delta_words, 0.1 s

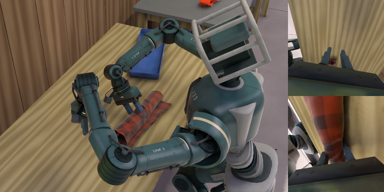R -3 1064 1219, 48 83 -28, -71 56 42, 41. L -162 928 969, -1 100 -1, -85 0 53, 30. Base. Camera 1093, 1 62 79, 100 -2 0

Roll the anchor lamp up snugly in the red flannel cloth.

R right 1 up 2 tipaway 3 tipleft 6 close 10 L right 0 tipaway 0 B500500500
